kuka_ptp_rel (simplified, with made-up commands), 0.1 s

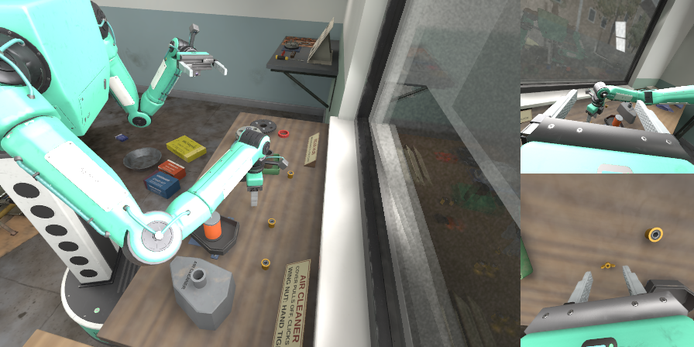R joints 42 28 -57 93 -131 96 54, 566 -143 787, -1 0 -100, -5 -100 0, 57. L joints 5 17 1 140 -103 67 -20, 449 106 1117, 44 -90 -7, -89 -44 14, 110. Torso joints 673. Camera 478 -768 1414, 13 75 -64, 99 -15 2

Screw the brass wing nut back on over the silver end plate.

R: PTP_REL {A1 -0.49, A2 -0.13, A3 -0.38, A4 -0.96, A5 -0.48, A6 -1.16, A7 -0.40}
R: GRIP(45.7)
